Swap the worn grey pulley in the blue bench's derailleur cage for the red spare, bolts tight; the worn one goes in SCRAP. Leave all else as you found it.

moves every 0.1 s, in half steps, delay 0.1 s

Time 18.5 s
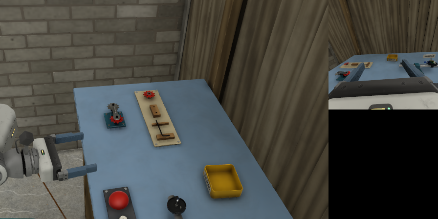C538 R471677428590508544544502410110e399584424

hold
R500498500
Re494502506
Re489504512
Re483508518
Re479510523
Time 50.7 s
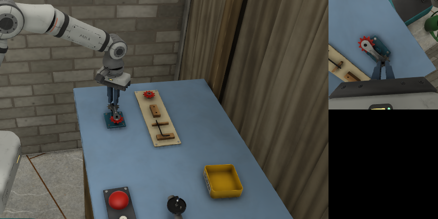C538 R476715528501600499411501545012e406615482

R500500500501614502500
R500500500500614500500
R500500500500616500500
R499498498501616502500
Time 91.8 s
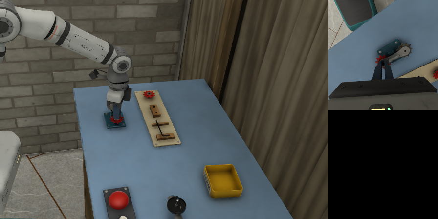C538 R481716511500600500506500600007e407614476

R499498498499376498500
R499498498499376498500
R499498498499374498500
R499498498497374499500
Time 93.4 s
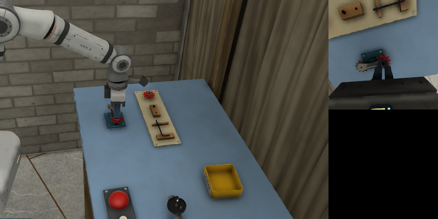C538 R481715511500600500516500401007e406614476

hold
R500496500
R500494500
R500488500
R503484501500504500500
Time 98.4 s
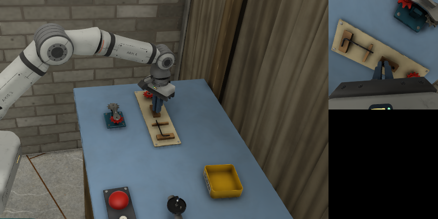C538 R517721530501600500422501563007e436637491

hold
hold
R500502500
hold
R500504500
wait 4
R502506499
R501504497
R499504498
R497504499
R498504501
R498504504
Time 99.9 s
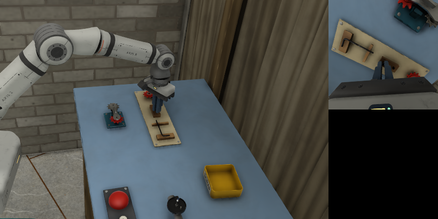C538 R517721530501600500422501563007e436637491

hold
R502506503
hold
R503504501
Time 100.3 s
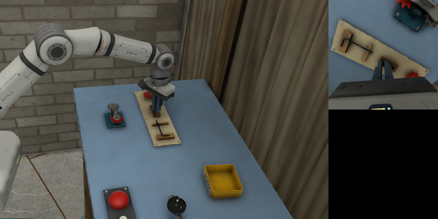C538 R517721530501600500422501563007e436637491

R504504499
R501500497
R501500497
R499504498
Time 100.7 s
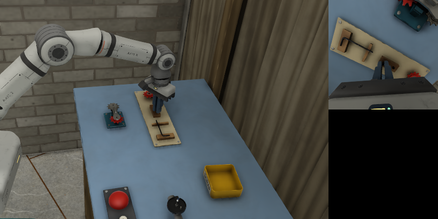C538 R517722531500600500422500563007e436637491

hold
R499506498
R500504500501500502500
R500504500
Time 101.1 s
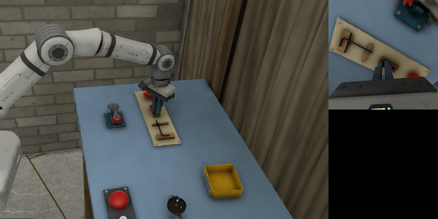C538 R517722530501600500422500563007e436637491

R500504500
R500504500
R500504500
R500504500
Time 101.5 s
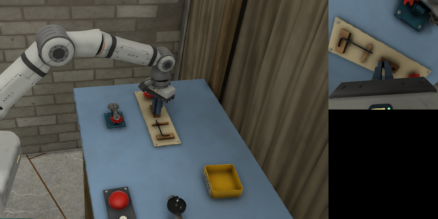C538 R517723530500600501422499563007e437638491

R500506500
hold
R500508500
hold
R500506500
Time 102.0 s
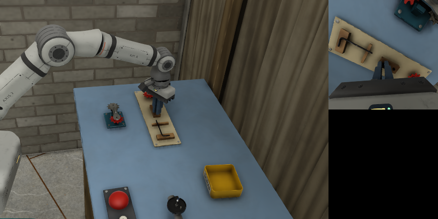C538 R517723531500600501422500563007e437638491

hold
hold
R500504500
R500500500
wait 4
R500500500500500500510
R500500500500500500505
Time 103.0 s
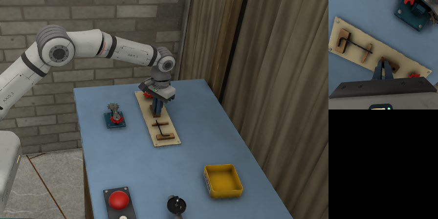C538 R517723531500600500422499563007e437638491

hold
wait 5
R500498500
R500496500
R500492500
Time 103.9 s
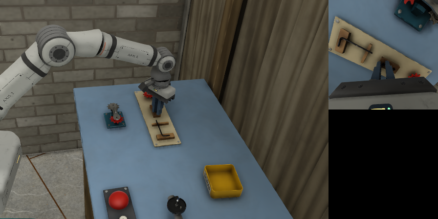C538 R517723531500600500422499563012e437638491

R497486499499498498500
R486476497493490497500
R471468493486482497510
R453464487473470496500
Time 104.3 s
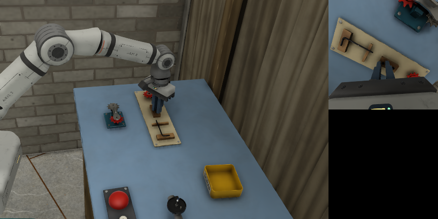C538 R516721530501600499420501561012e435637491

R438466486463458495500
R424472483456448498500
R417480480451444501500
R415484479447444506500
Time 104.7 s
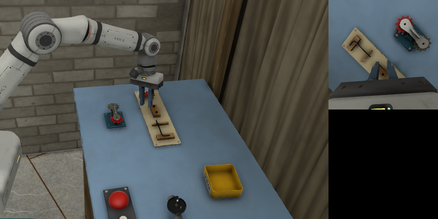C538 R504714527507597476407515534022e425629494

R416486481446446512500
R419488482448450515500
R427490483451458516500
R442494485459468515500
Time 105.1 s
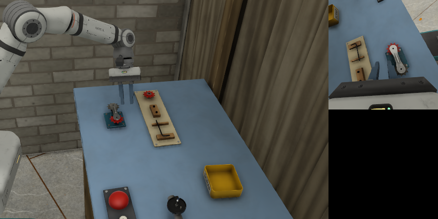C538 R487711523516583447401513490022e414624498

R461500488472480511500
R480504492486490507500
R492502496495496503500
R499502498
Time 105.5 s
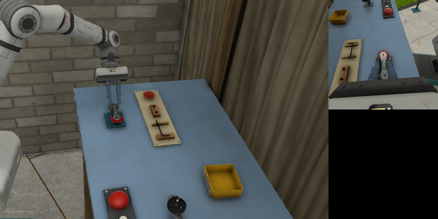C538 R478710521520571433404501472022e410624501

hold
hold
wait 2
R502504496500500500492
R504510492
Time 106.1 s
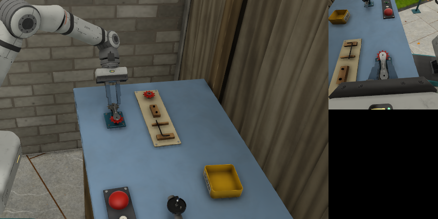C538 R478710521520571433404500471022e410624501

R504516488
R506518487
R504514488
R503510493
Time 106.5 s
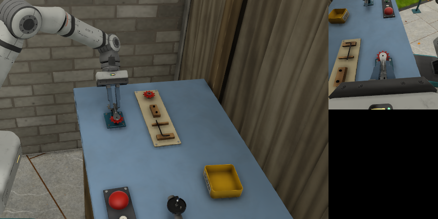C538 R479713519520571433404500471014e411624501

hold
hold
R500500500498500501486
hold
